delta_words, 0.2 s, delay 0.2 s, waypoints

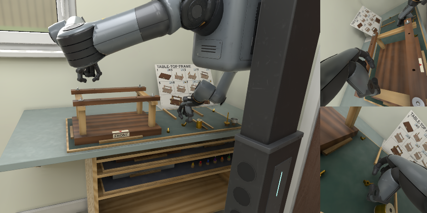R 142 393 1059, -3 100 6, -37 -7 93, 13, tips 18 26 108, 26 67 109, 6 44 75, -13 40 66. L -296 194 948, 0 100 -2, -53 -1 -85, 14, tips 17 -25 108, 26 -67 109, 6 -44 75, -13 -40 67. Base. Camera 432, 1 29 96, 100 -4 0

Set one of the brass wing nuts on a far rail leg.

R left 1 down 30 away 1 tipaway 0 open 1t500500500i500500500m500500499r500500500 L away 1 tipaway 0 open 1t500500500i500500500m500500500r500500500 B500500500
